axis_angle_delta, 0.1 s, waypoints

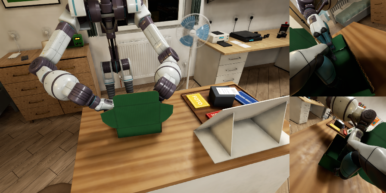R 712 -48 49, 2 13 -99, 12 99 13, 14, tips 22 34 153, 23 81 154, 9 55 87. L 736 69 21, -4 0 -100, 1 100 0, 61, tips 21 -3 153, 21 -114 154, 9 -54 88. Base. Camera 1359 -30 640, -80 16 -57, 23 97 -5

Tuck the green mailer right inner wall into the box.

right position: 0.2 -0.5 -0.4; rotation: 1.00 0.04 0.09 2.1; gripper: 0.1; thumb: 0.1 1.4 -0.3; index: 0.2 -1.4 -0.3; middle: 0.0 -0.1 -0.2
left position: 0.0 0.1 -1.6; rotation: -0.47 0.13 0.87 0.5; gripper: 5.8; thumb: 0.0 -0.1 0.0; index: 0.0 0.3 0.1; middle: 0.0 0.0 0.2
base: 0.0 0.0 0.0
